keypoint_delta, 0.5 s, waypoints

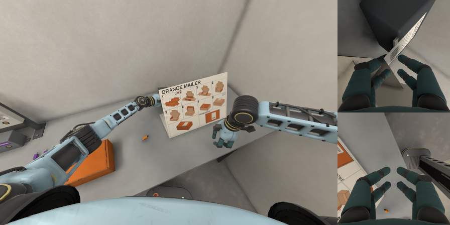R 228 492 213, 0 100 0, -6 0 -100, 12, tips 19 -14 131, 19 14 131, -19 14 131, -19 -14 131. L -5 563 541, 71 42 57, -6 -77 64, 15, tips 19 16 131, 19 -16 131, -19 -14 131, -19 16 131. Base. Head 4 53. Camera 653, 0 80 60, 100 0 0

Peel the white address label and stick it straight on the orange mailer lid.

R500500500500500505500500496t500500500i500500500m500500500r500499500 L500500500501511491499489509t500490500i500509500m500509500r500491500 B500500500 E500500
